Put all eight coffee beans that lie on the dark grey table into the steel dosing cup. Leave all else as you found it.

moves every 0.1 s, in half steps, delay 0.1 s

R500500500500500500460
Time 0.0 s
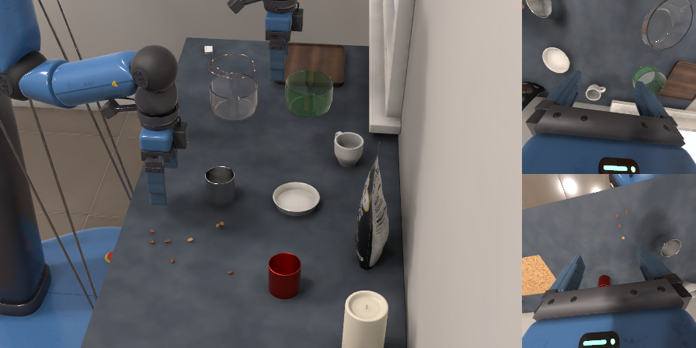C538 R458738549500600500510500599094e393705589 L510730636500600500510500599094e443692674

R499512504500496500460
R498534510500488500460
R494562517500478500500
R492588525500468500460
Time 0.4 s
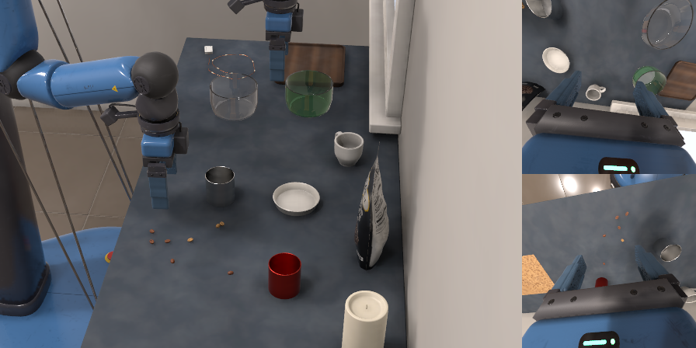C538 R458743551500600500504500600081e391705589 L510730636500600500510500599094e443692674

R494598527500464500460
R494596527500466500464
R493582523500470498500
R494566519500476498500
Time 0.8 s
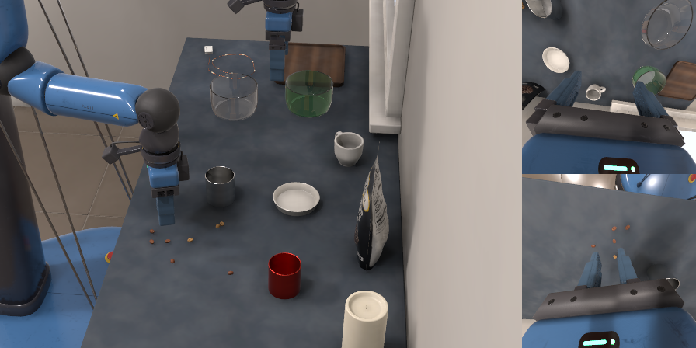C538 R456764557499600500478500598024e386704592 L510730636500600500510500599094e443692674

R497548514500482500500
R498532508500488500500
R499518504500492500500
hold
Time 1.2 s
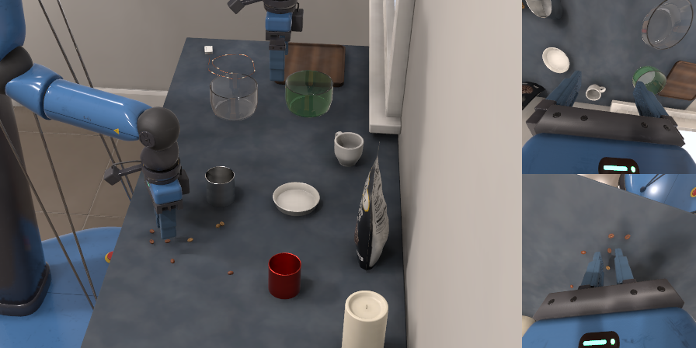C538 R456774559500600500466500594024e384704593 L510730636500600500510500599094e443692674

hold
hold
hold
R500516500500502498494
R500532500
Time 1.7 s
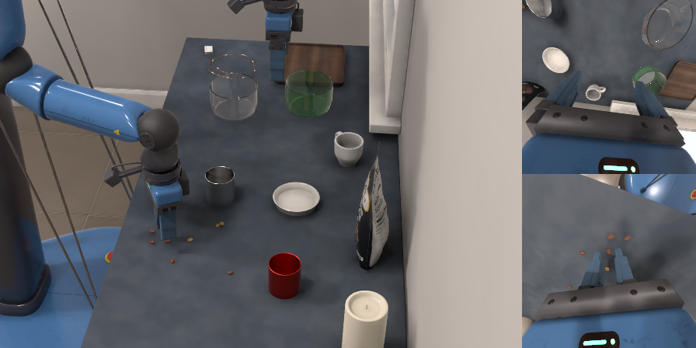C538 R456774559500600500465500594024e384704593 L510730636500600500510500599094e443692674

R500532500500500500500
R500522500500500500494
R500512500
R500504500500500500495
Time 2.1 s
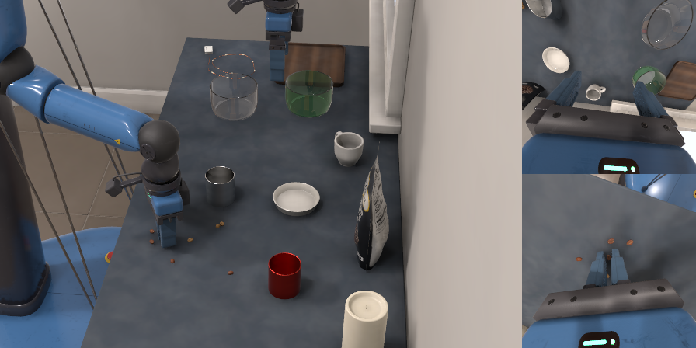C538 R456780559500600500466500594014e385704592 L510730636500600500510500599094e443692674

hold
R500500500500500500497
hold
hold
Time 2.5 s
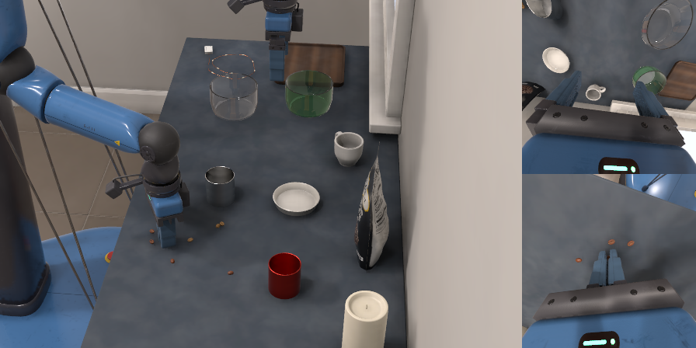C538 R456781559500600500466500594006e385704592 L510730636500600500510500599094e443692674

R503484505500498500500
R507468512
R521456532500496500500
R537452552
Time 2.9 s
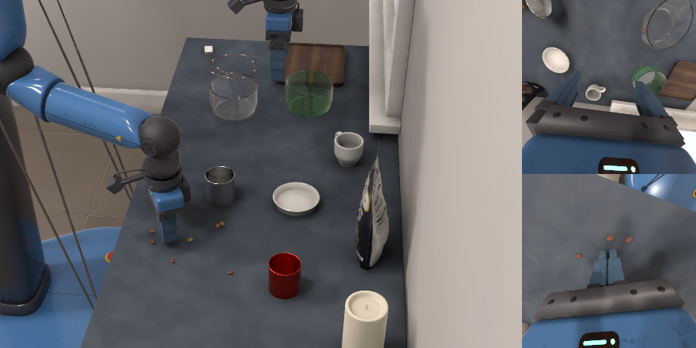C538 R456778560500600500465500594006e385704593 L510730636500600500510500599094e443692674

R549452565500496500500
R552456570500494500500
R553464572502494500500
R553472574502494500500
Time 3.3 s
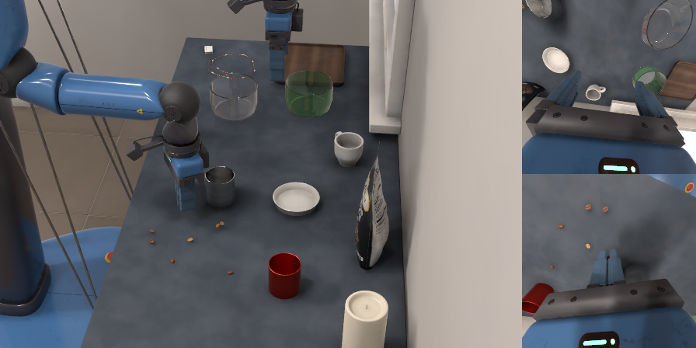C538 R466767573500600499462501592006e388705590 L510730636500600500510500599094e443692674

R549482571
R545490562502496500500
R535496545
R522500530
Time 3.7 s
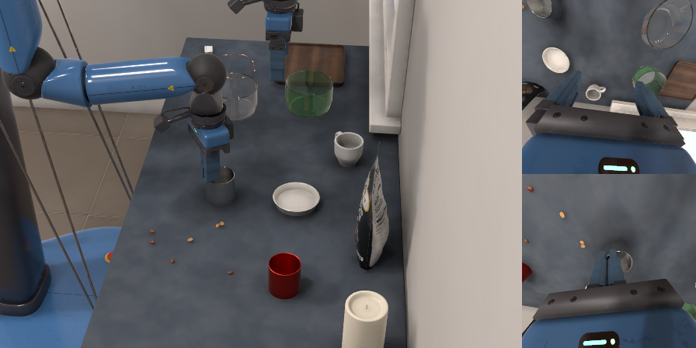C538 R477763588500600500459500591006e397704589 L510730636500600500510500599094e443692674

R509502514
hold
hold
hold
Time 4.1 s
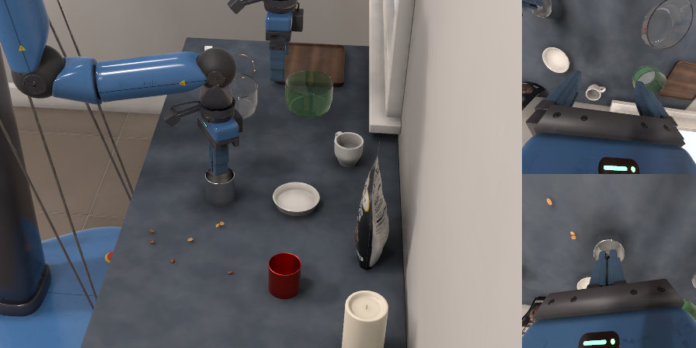C538 R480763592500600500458500591006e400704590 L510730636500600500510500599094e443692674

hold
R500516500
R500532500500498500509
R500536500
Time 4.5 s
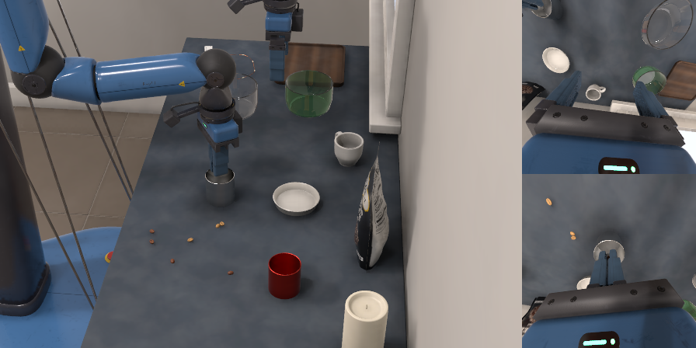C538 R480764592500600500458499591006e400704590 L510730636500600500510500599094e443692674

R500530500
R500518500
hold
hold
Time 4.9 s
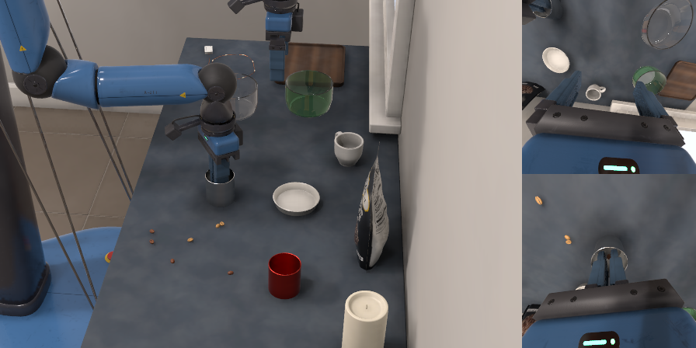C538 R480771592500600500457499590015e400704590 L510730636500600500510500599094e443692674

hold
hold
hold
R500482500500498500500
R499462496500494500500
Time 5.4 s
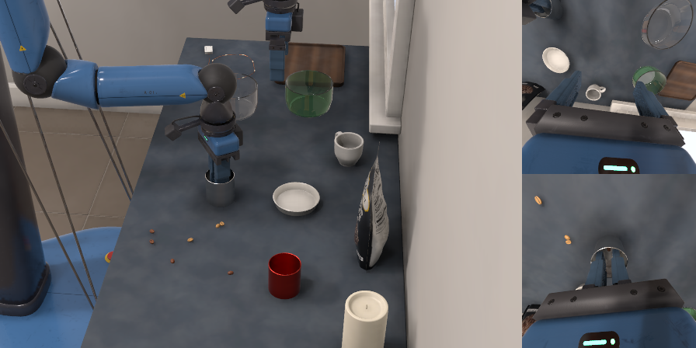C538 R480771592500600500457499590015e400704590 L510730636500600500510500599094e443692674

R490448479500490500500
R483448459500488500509
R473480438500486500500
R467518422500486500500
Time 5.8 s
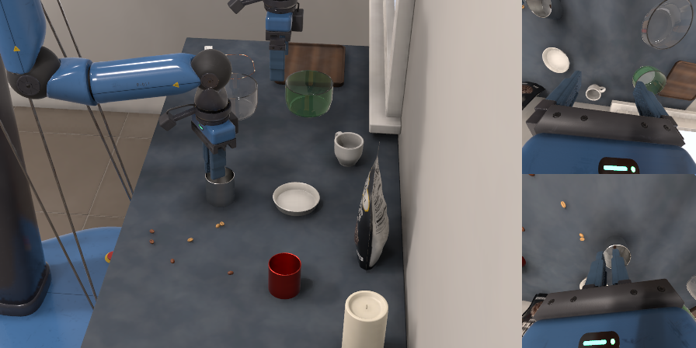C538 R477760586500600501450500587015e398704589 L510730636500600500510500599094e443692674

R466540416498486500500
R468546419498484500500
R471544430498486500500
R477538441498490500500
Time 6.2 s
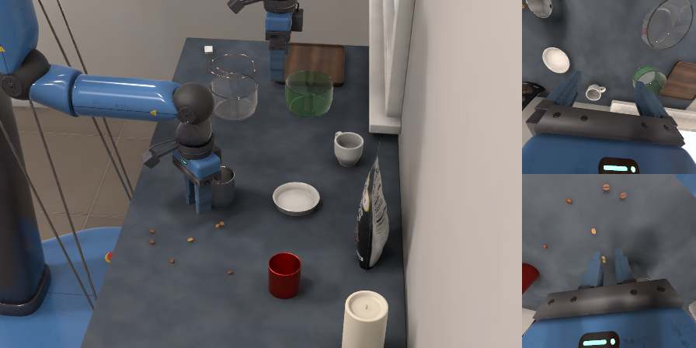C538 R470769568500600501441500581024e393705589 L510730636500600500510500599094e443692674

R483526457498492500500
R488514473
R494506488500498502500
R499502498
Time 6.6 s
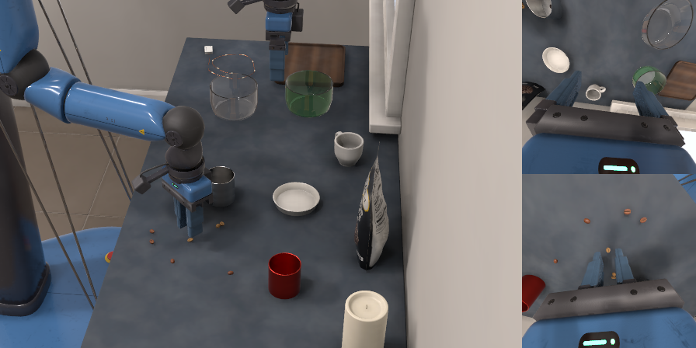C538 R467774560500600500437500578024e392705589 L510730636500600500510500599094e443692674

hold
R500500500
R500502500500500500494
R500516500
R500530500
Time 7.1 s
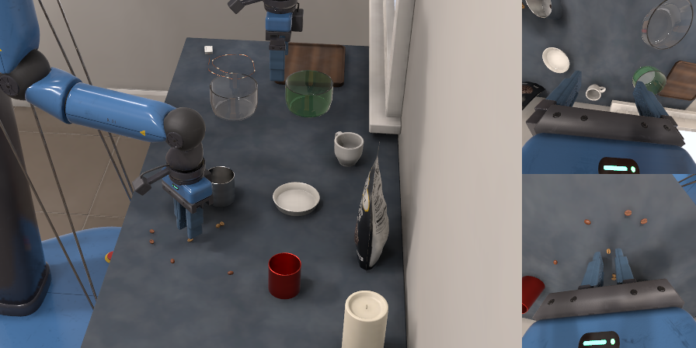C538 R467774560499600500437499577024e393705589 L510730636500600500510500599094e443692674

R498532500
R498524500500500498494
R500512500
R500504500498500500496
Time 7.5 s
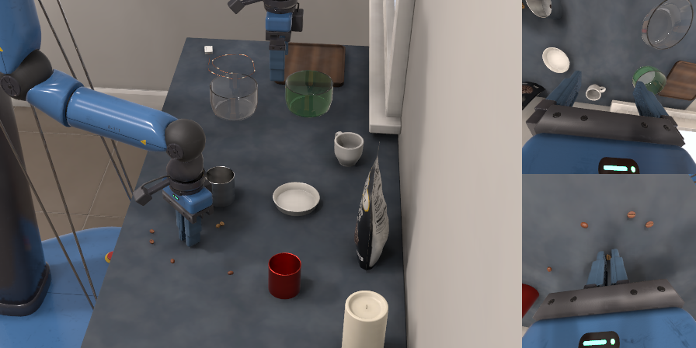C538 R466780560500600501437499577012e394705588 L510730636500600500510500599094e443692674

hold
R500502502500500500497
R500498502
R503482507500502500500
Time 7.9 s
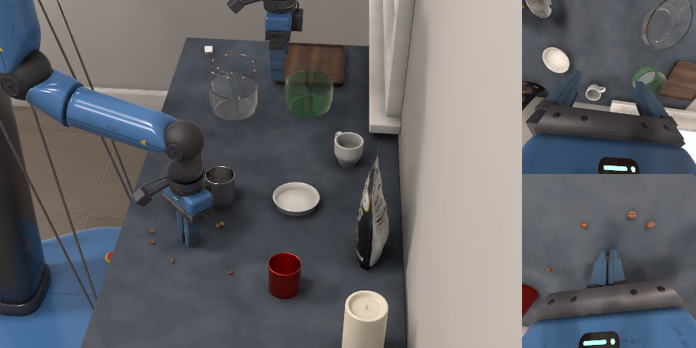C538 R467781560500600500437500577006e394705589 L510730636500600500510500599094e443692674

R507462514500506500500
R516446539500510500500
R526436564500514500500
R533440580500516500500
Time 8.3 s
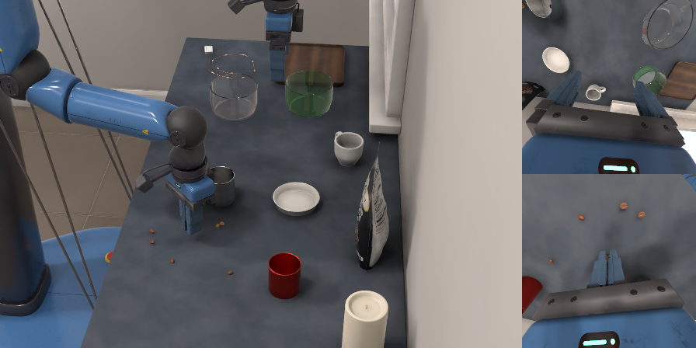C538 R468774564500600500440500580006e393705589 L510730636500600500510500599094e443692674

R535450586502516500500
R537466587502514500500
R534482582502512500500
R524498563502510500500
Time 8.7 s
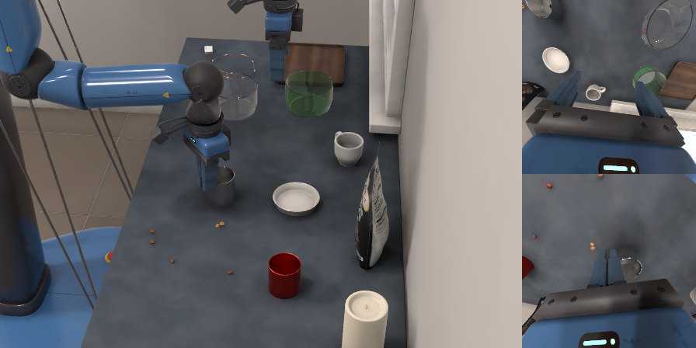C538 R476763582500600500450500586006e396705589 L510730636500600500510500599094e443692674

R515506541500506500500
R508506520
hold
hold
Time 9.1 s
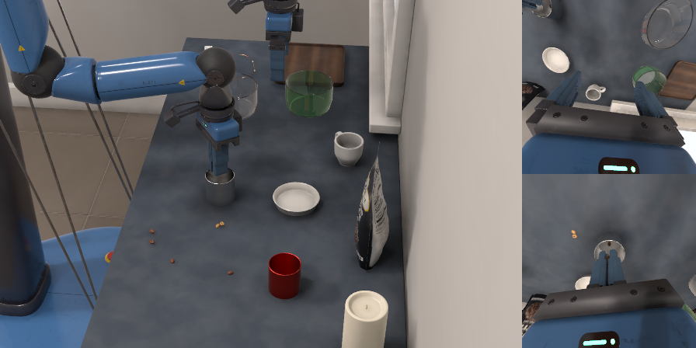C538 R480763592500600499454501589006e400704590 L510730636500600500510500599094e443692674

hold
R500516500
R500532500500500500509
R500536500
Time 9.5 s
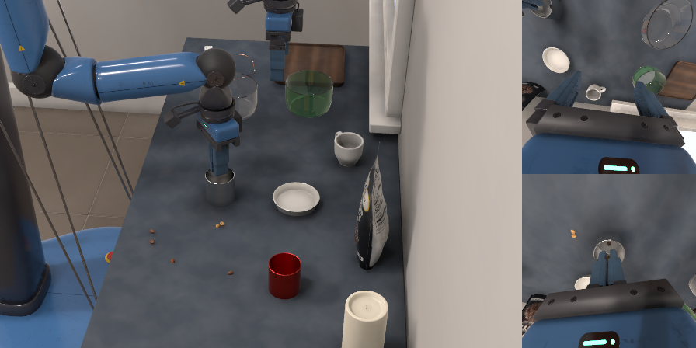C538 R480764592500600500454500589006e400704590 L510730636500600500510500599094e443692674

R500532500
R500518500
hold
hold
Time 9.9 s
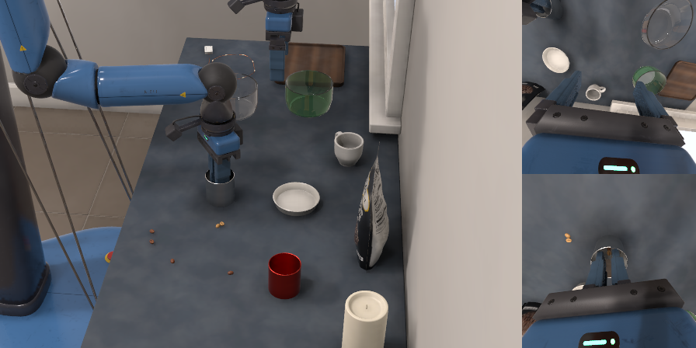C538 R480771592500600500454500589015e400704590 L510730636500600500510500599094e443692674

hold
hold
hold
hold
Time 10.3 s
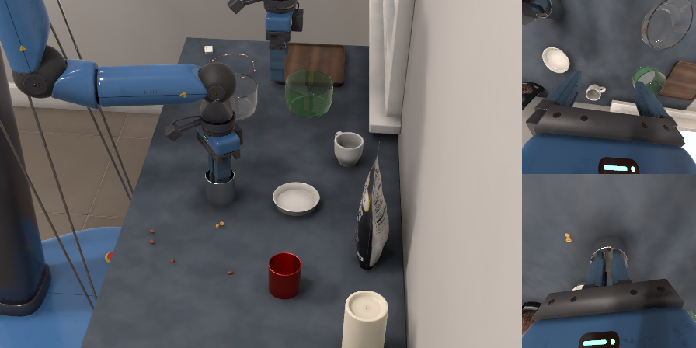C538 R480771592500600500454500589015e400704590 L510730636500600500510500599094e443692674

R500478500500502500500
R499456496500504500500
R496452464500508500500
R492464430500510500509
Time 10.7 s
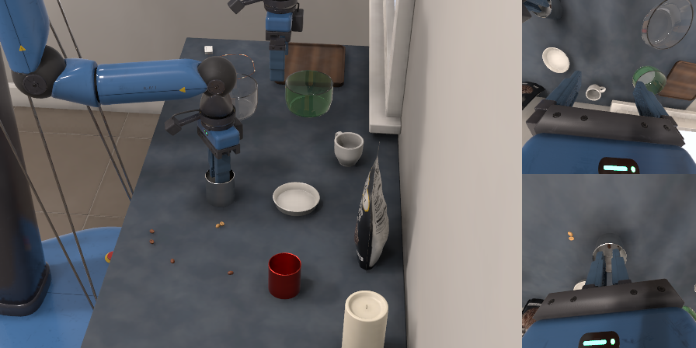C538 R480766592500600500455500589015e400704590 L510730636500600500510500599094e443692674

R493498416500508500500
R494534421500508500500
R496550439500508500500
R497548458
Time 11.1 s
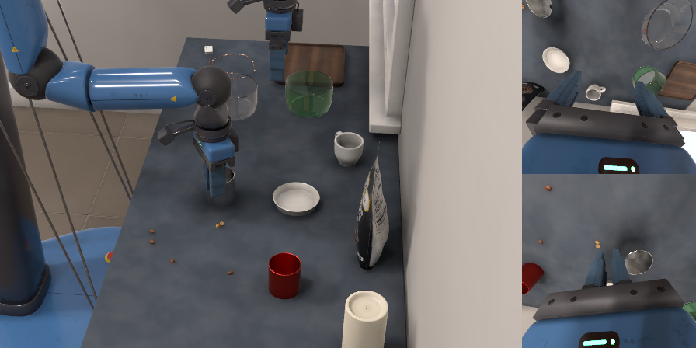C538 R478765576500600500461500592022e399704588 L510730636500600500510500599094e443692674

R498536475498504500500
R497522487
R499510496
hold
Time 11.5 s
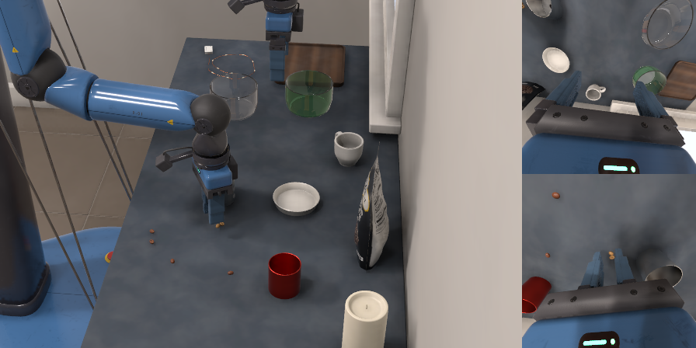C538 R478773569500600500465500594024e400704587 L510730636500600500510500599094e443692674

R500500500
hold
R500502500500498500500
R500516500500484500500
R499530498500474500500
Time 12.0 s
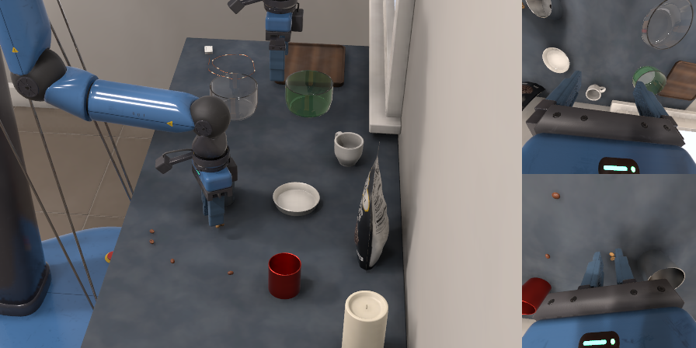C538 R478774569500600500464500593024e400704587 L510730636500600500510500599094e443692674

R499530498500482500500
R500522498
R506512491500498500500
R511502480
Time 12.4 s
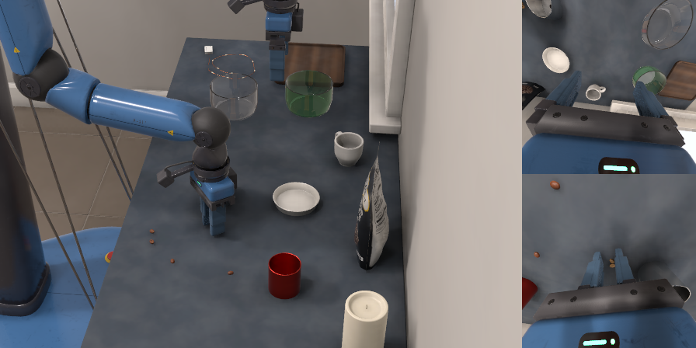C538 R477780569500600500452500588024e402704587 L510730636500600500510500599094e443692674

R515500471
R516500469
R515500473
R511496480
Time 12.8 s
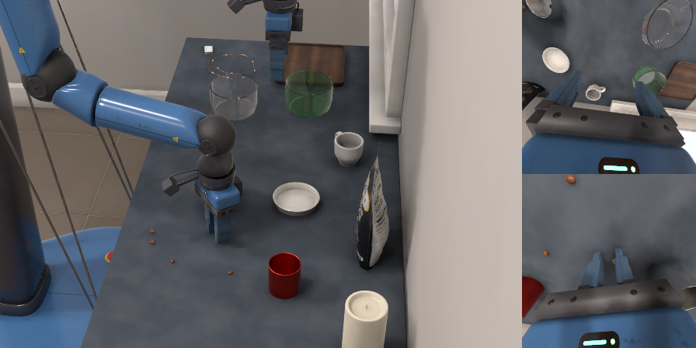C538 R480781563500600500452500588024e406703585 L510730636500600500510500599094e443692674

R508482494
R505468505
R505468514
R507478514
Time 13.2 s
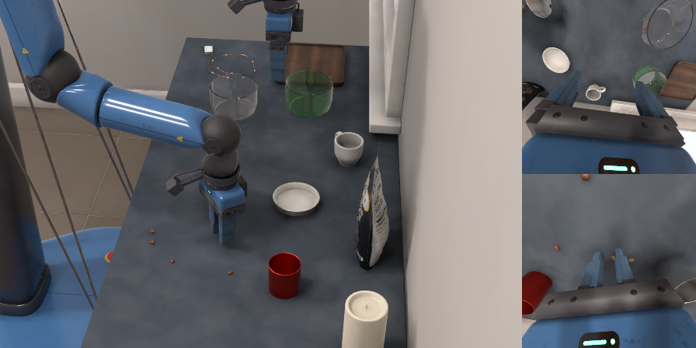C538 R482777561500600500452500588024e407703585 L510730636500600500510500599094e443692674

R504488509
R501496502
hold
hold
